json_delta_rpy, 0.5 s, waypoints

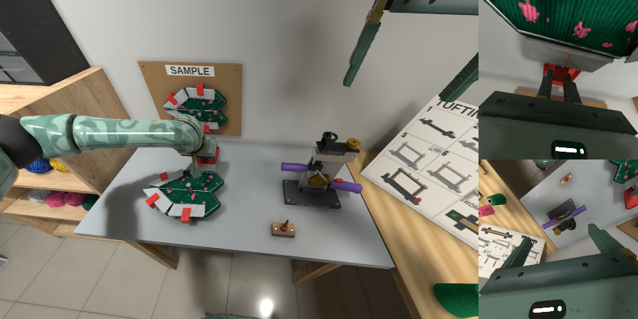R 462 -191 385, 1 0 -100, 32 95 0, 110. L 611 171 52, 49 1 -87, 0 100 1, 21. Base. Head 5 47. Camera 208 8 475, 68 7 -73, 10 -100 0

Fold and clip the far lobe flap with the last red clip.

{"right": {"position": {"x": 0.4, "y": 0.4, "z": -0.9}}, "left": {"position": {"x": -19.5, "y": 0.3, "z": 24.3}, "rotation": {"roll": 0.0, "pitch": 0.2, "yaw": 0.0}, "grip": 0.00}, "base": {"forward": -0.1, "left": 0.0, "turn_left": 0.0}}
